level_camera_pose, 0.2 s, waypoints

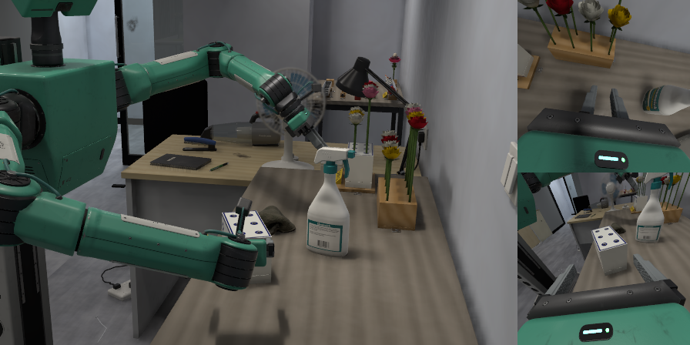R -35 492 1145, 1 25 97, 100 -2 -1, 110. L 184 423 1653, 65 75 -14, -19 -2 -98, 26. Base. Camera 630, 0 29 96, 100 -1 0
R491623536501525597600498499110 L546606663565575486481498402026 B500500500

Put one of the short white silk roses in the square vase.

L558604668570569482477498403026
